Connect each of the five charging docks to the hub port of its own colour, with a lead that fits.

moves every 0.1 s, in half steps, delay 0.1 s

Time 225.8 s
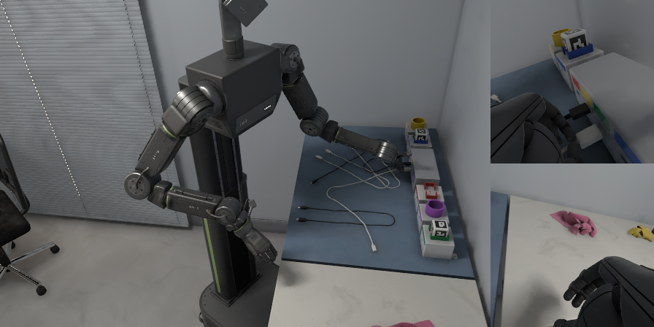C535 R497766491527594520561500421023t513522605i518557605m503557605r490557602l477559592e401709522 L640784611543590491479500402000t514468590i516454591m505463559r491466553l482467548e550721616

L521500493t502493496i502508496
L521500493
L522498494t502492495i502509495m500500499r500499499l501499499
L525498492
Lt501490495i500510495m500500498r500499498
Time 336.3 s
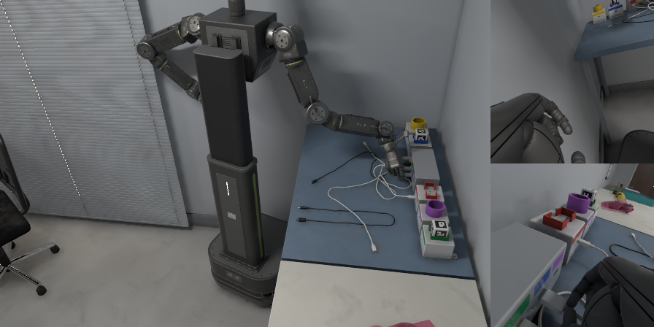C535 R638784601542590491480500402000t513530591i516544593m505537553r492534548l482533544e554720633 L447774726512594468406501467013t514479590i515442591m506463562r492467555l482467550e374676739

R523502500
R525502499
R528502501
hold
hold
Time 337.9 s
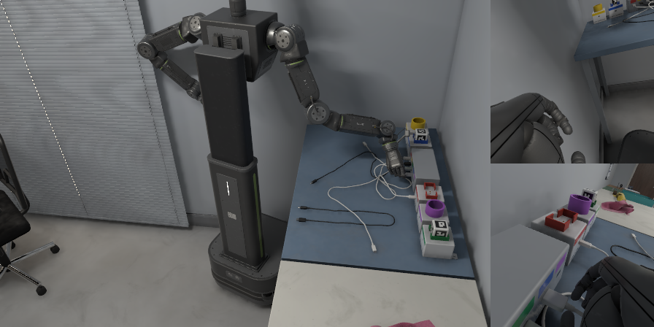C535 R639784601542590491479500402007t515526591i515554591m506537561r491534555l482533550e554720633 L447774726512594468406500467013t514479590i515442591m506463562r492467555l482467550e374676738

Rt500501500
Rt500497500i500502500l501500500
R499498503
hold
hold
hold
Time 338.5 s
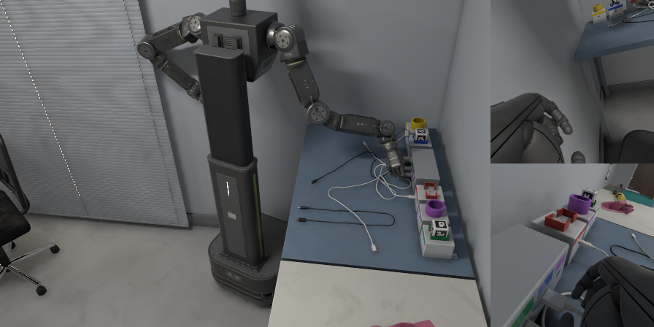C535 R639783601542590491479500402010t514523590i515556591m506537563r491534556l482533550e553721633 L447774726512594468406500467013t514479590i515442591m506463562r492467555l482467550e374676738

hold
R500498500e499502509
Re500510534
Re503514561
Re508514580
Re515510588
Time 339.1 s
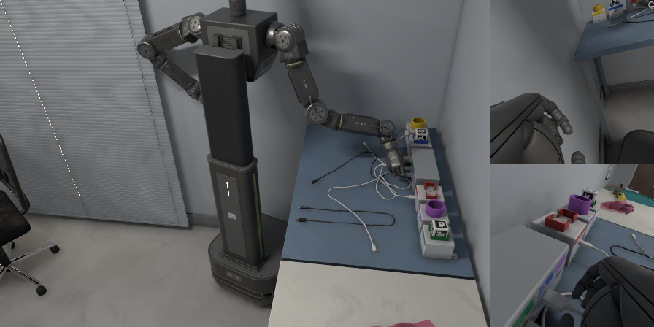C535 R639783601542590492480500402011t514523590i515556591m506537563r491534556l482533550e553722637 L447774726512594468406500467013t514479590i515442591m506463562r492467555l482467550e374676738

R496496501t500499500i500501500e513508583
R483480506e490510561
R469462509500498500500
R456456514500488500500
R452460515500476500500
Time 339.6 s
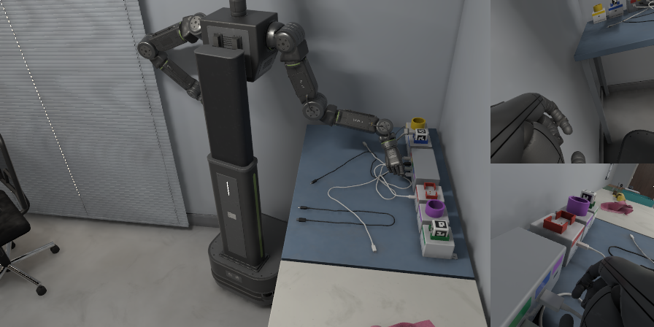C535 R636780603542590492480501402012t514522590i515557591m506537563r491534556l482533550e550725652 L448774726512594468406500467013t514479590i515442591m506463562r492467555l482467550e374676738

R456472514500464500500
R464482513499456498500
R472488510499450498500
R474492509500448500500
R474492509500448500500
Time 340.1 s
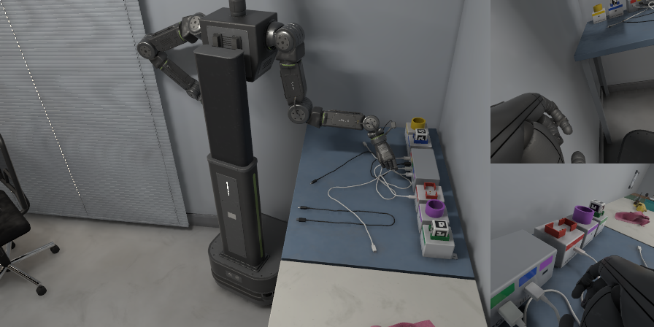C535 R629775605543590501503500400012t514522590i515557591m506537563r491534556l482533550e538727650 L447774726512594468406500467013t514479590i515442591m506463562r492467555l482467550e374676738

R474492509500448500500
R474494509502448499500
R476494509502448499500
R476496509502450499500
R476496509502450499500
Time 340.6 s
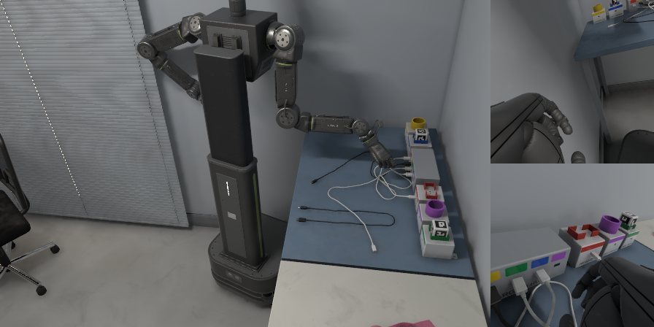C535 R624774608540590516537500407012t514522590i515557591m506537563r491534556l482533550e524726639 L447774726512594468406500467013t514479590i515442591m506463562r492467555l482467550e374676739

R476496509502448499500
R476498511502448499500
R476498511502448499500
R476498511502448499500
R476498511502448499500
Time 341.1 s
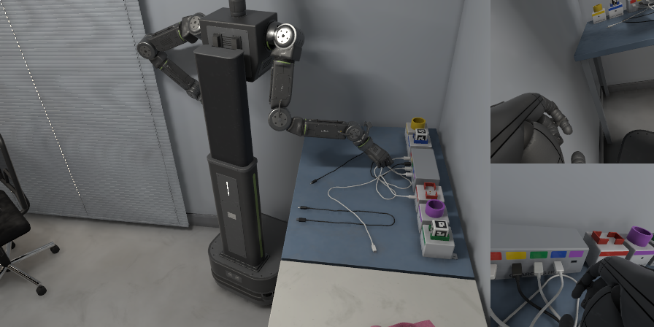C535 R619773610532590529567500426012t514522590i515557591m506537563r491534556l482533550e516719623 L447774726512594468406500467013t514479590i515442591m506463562r492467555l482467550e374676739

R476498511500448500500
R479498512500448500500
R479498512500448500500
R479498512502448499500
R478500510503450501500
